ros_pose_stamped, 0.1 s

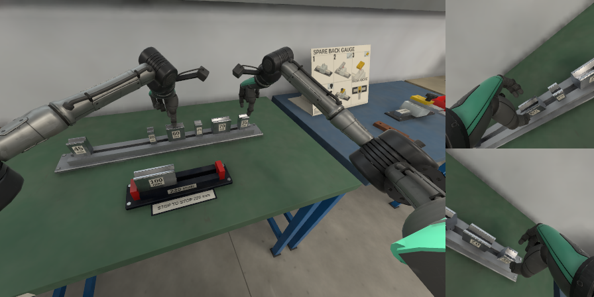R 665 -314 120, 1 0 -100, 100 0 1, 29, tips 15 16 124, 15 77 126, 7 43 74, -10 40 66, -22 39 59. L 667 -49 120, 1 0 -100, -100 1 -1, 47, tips 15 -16 124, 23 -78 126, 6 -77 125, -10 -40 66, -22 -39 59. Base. Camera 146 -29 445, 69 -27 -67, -33 -94 5
right_pose: {position: {x: 0.6646, y: -0.3144, z: 0.1200}, orientation: {x: 0.708, y: 0.706, z: 0.004, w: 0.002}}
right_gripper: {position: 0.0289}
right_thumb: {thumb_x: 0.0148, thumb_y: 0.0163, thumb_z: 0.1244}
right_index: {index_x: 0.0146, index_y: 0.0771, index_z: 0.1257}
right_middle: {middle_x: 0.0066, middle_y: 0.0433, middle_z: 0.0738}
right_ring: {ring_x: -0.0099, ring_y: 0.0402, ring_z: 0.0658}
right_little: {little_x: -0.0216, little_y: 0.0394, little_z: 0.0593}
left_pose: {position: {x: 0.6669, y: -0.0493, z: 0.1197}, orientation: {x: -0.703, y: 0.711, z: -0.003, w: 0.004}}
left_gripper: {position: 0.0466}
left_thumb: {thumb_x: 0.0151, thumb_y: -0.0157, thumb_z: 0.1242}
left_index: {index_x: 0.0230, index_y: -0.0777, index_z: 0.1259}
left_middle: {middle_x: 0.0059, middle_y: -0.0771, middle_z: 0.1255}
left_ring: {ring_x: -0.0099, ring_y: -0.0400, ring_z: 0.0660}
left_little: {little_x: -0.0216, little_y: -0.0389, little_z: 0.0591}
base: {forward: 0.0000, left: 0.0000, turn_left: 0.000}

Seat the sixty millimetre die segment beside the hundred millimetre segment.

right_pose: {position: {x: 0.6649, y: -0.3148, z: 0.1193}, orientation: {x: 0.709, y: 0.705, z: 0.005, w: 0.003}}
right_thumb: {thumb_x: 0.0150, thumb_y: 0.0156, thumb_z: 0.1243}
right_index: {index_x: 0.0151, index_y: 0.0773, index_z: 0.1257}
right_middle: {middle_x: 0.0066, middle_y: 0.0435, middle_z: 0.0737}
right_ring: {ring_x: -0.0099, ring_y: 0.0402, ring_z: 0.0656}
right_little: {little_x: -0.0215, little_y: 0.0395, little_z: 0.0591}
left_pose: {position: {x: 0.6670, y: -0.0498, z: 0.1194}, orientation: {x: -0.704, y: 0.711, z: -0.003, w: 0.004}}
left_gripper: {position: 0.0456}
left_thumb: {thumb_x: 0.0151, thumb_y: -0.0172, thumb_z: 0.1242}
left_index: {index_x: 0.0236, index_y: -0.0757, index_z: 0.1259}
left_middle: {middle_x: 0.0059, middle_y: -0.0755, middle_z: 0.1255}
left_ring: {ring_x: -0.0099, ring_y: -0.0400, ring_z: 0.0658}
left_little: {little_x: -0.0211, little_y: -0.0390, little_z: 0.0587}
base: {forward: 0.0001, left: 0.0000, turn_left: 0.000}
